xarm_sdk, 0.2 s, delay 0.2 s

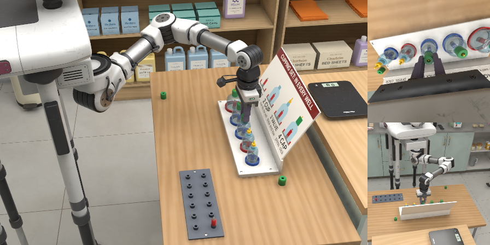R 714 -126 100, 1 0 -100, 15 99 0, 22. Base. Camera 163 -1193 991, 24 76 -61, 95 -31 -2
arm.set_servo_cartesian([713.7, -126.3, 100.3, -179.9, 0.3, 171.4])
arm.set_gripper_position(172)
base.move(0.0, 0.0, 0.0)

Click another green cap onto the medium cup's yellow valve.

arm.set_servo_cartesian([713.8, -126.3, 96.4, -179.9, 0.1, 159.0])
arm.set_gripper_position(4)
